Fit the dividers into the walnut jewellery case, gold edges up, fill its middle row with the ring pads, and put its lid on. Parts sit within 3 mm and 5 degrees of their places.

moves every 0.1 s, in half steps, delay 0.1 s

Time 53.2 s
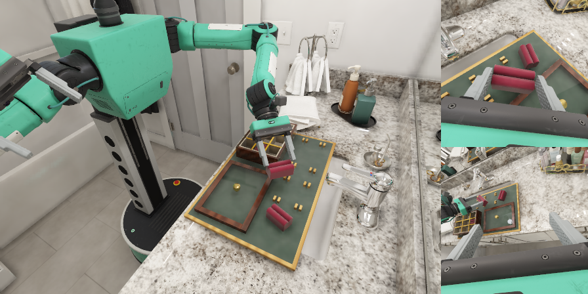C539 R428550333575565489461530413110e329585330 L534618379521561423403500474070e538569510

L513500607500462500500e501524572
L513500607500462500500e498518566
L513500607500462500500e495518567
L512500609500462500500e493514566
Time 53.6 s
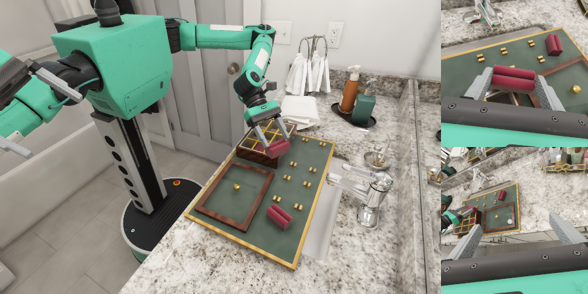C539 R428550333575565489461530413110e329585330 L537618402541561432414500448070e538575527

L512500609503462499500e492510559
L512500609503462499500e491508558
L514502608502462501500e488508559
L514502608502462501500e487504556
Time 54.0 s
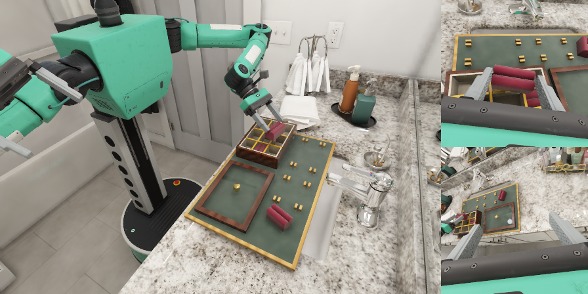C539 R428550333575565489461530413110e329585330 L539618426558561446432499427070e536577542

L513508598501466498500e486508549
L508520572501474498500e489514535
L506522546502484501500
L503512520
